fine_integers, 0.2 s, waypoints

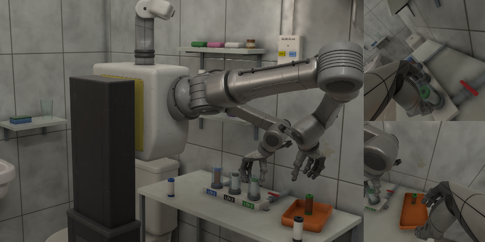R 454 -343 997, 7 38 -92, 99 -11 3, 58, tips 13 14 134, 25 88 135, 6 88 135, -11 88 132. L 555 -82 888, 0 0 -100, -12 -99 0, 46, tips 13 -19 135, 25 -82 136, 6 -81 136, -11 -78 131. Base. Camera -858 -1099 1458, 69 70 -19, 71 -70 1
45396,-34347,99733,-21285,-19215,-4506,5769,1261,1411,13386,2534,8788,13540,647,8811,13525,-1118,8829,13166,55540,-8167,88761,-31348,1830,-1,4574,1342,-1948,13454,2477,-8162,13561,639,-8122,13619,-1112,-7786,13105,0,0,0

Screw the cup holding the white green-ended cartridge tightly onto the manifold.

45402,-34335,99720,-21402,-19208,-4479,5796,1266,1437,13380,2530,8824,13537,635,8912,13522,-1115,8846,13168,55527,-8218,88665,-31168,3738,16,3042,1442,-3648,13054,2377,-7162,13361,639,-7522,13419,-1114,-7716,13180,1,2,3
